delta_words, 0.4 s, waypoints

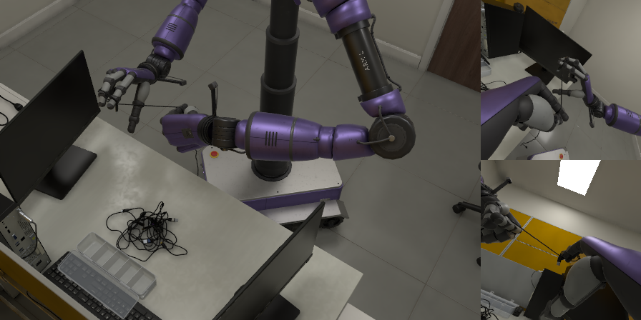R -402 1304 1253, -28 32 -90, -24 -93 -26, 168, tips 26 -18 216, 41 174 221, 11 182 220, -17 70 115, -37 68 105. L -168 1261 1240, 1 47 88, 95 -29 14, 0, tips 13 -86 212, 33 -83 218, 11 -80 109, -18 -75 98, -39 -73 89. Camera 2286, 1 78 63, 100 -2 0

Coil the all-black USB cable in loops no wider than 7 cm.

R left 4 down 4 away 4 tipright 1t500500500i501494501m494512497r500499500l500500499 L right 2 down 1 tipnear 1 tipleft 1t515485494i501519492m500502501r500500500l501499500
